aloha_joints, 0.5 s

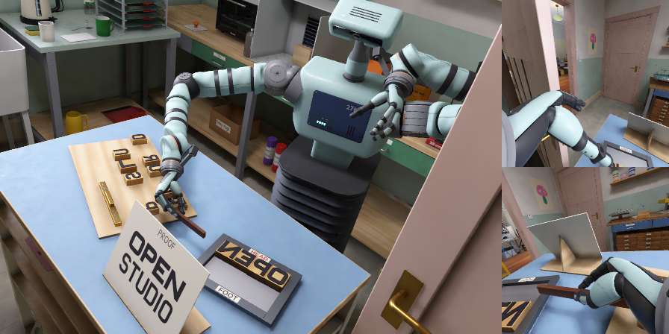R joints 48 71 -53 96 69 -15 84, 601 -241 69, 24 80 -55, 96 -29 0, 0, tips 13 32 105, 13 48 106, 6 38 54. L joints 119 76 -64 130 -143 107 -78, 459 119 412, 52 -51 -69, -76 -64 -10, 81, tips 13 10 103, 18 -89 104, 3 -89 105. Torso joints 237. Base. Camera 1283 205 771, -78 -31 -55, -45 88 15
[2.079, 1.320, -1.120, 2.263, -2.488, 1.866, -1.353, 1.00, 0.013, 0.010, 0.103, 0.018, -0.089, 0.104, 0.003, -0.089, 0.105, 0.838, 1.231, -0.932, 1.670, 1.211, -0.267, 1.469, 0.00, 0.013, 0.032, 0.105, 0.013, 0.048, 0.106, 0.006, 0.038, 0.054, 0.237, 0.000, 0.000, 0.000]

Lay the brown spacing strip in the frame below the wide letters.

[2.080, 1.320, -1.120, 2.262, -2.488, 1.866, -1.353, 1.00, 0.013, 0.010, 0.103, 0.018, -0.089, 0.104, 0.003, -0.089, 0.105, 0.907, 1.089, -0.948, 1.612, 1.191, -0.338, 1.472, 0.00, 0.014, 0.039, 0.103, 0.015, 0.041, 0.104, 0.006, 0.038, 0.054, 0.237, 0.000, 0.000, 0.000]
